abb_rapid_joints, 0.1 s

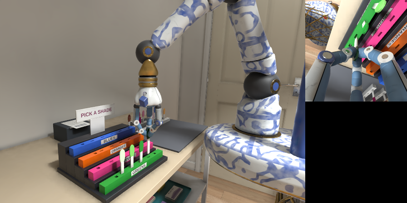R joints -55 22 -13 114 10 46 39, 345 289 120, -4 1 -100, 100 -6 -4, 0, tips 0 -7 146, 5 6 144, -6 6 144. Torso joints 516. Base. Camera 28 758 325, 53 -83 -18, -84 -55 3
MoveAbsJ [-55.2,22.1,-13.2,113.9,9.8,46.2,39.2], vmax, fine, tool0;
g_MoveTo 0.0;
Set_thumb [0.0,-7.4,145.9];
Set_index [4.9,5.8,144.4];
Set_middle [-6.3,5.8,144.1];
Set_torso [516.4];
Set_base [0.0,0.0,0.0];

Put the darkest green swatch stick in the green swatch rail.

MoveAbsJ [-55.3,22.6,-13.1,114.1,10.0,45.5,39.3], vmax, fine, tool0;
g_MoveTo 9.0;
Set_thumb [0.0,10.4,134.9];
Set_index [-12.9,-7.4,130.4];
Set_middle [10.6,-6.4,131.1];
Set_base [-0.1,0.0,0.0];
